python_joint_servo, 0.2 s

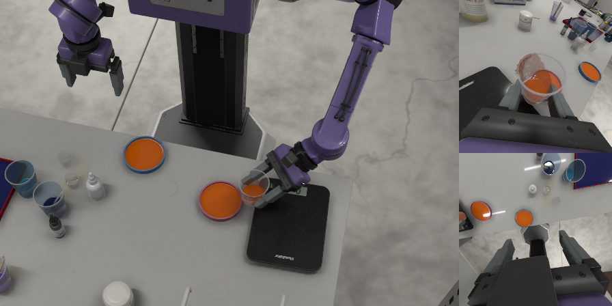R joints 152 -2 28 66 23 -107 60, 533 -80 300, 0 0 -100, 0 -100 0, 94. L joints 143 47 6 98 37 -39 91, 586 280 81, 48 -67 -57, -76 -64 12, 52. Torso joints 733. Camera 1302 386 1359, -53 -12 -84, -23 97 1
right.servo_j([2.651, -0.032, 0.487, 1.152, 0.395, -1.862, 1.048])
right.gripper.move(0.094)
left.servo_j([2.499, 0.824, 0.103, 1.716, 0.646, -0.681, 1.596])
left.gripper.move(0.052)
torso.move(0.733)

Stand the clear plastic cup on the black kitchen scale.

right.servo_j([2.650, -0.033, 0.487, 1.151, 0.395, -1.863, 1.049])
left.servo_j([2.396, 0.877, 0.137, 1.514, 0.645, -0.806, 1.555])
left.gripper.move(0.050)
